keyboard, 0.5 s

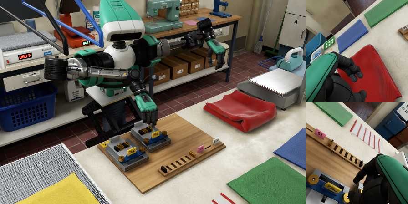R 4 735 1104, 4 100 -8, 56 -9 -82, 8, tips 15 31 124, 15 63 126, 6 43 74, -10 40 66, -22 40 59. L 334 607 1465, 1 100 -1, -67 1 74, 24, tips 15 -28 124, 24 -66 125, 7 -66 125, -10 -40 66, -22 -39 60. Base. Camera 870, 1 49 87, 100 -2 0

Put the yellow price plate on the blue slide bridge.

R> a91 r41 s58 i2 q2
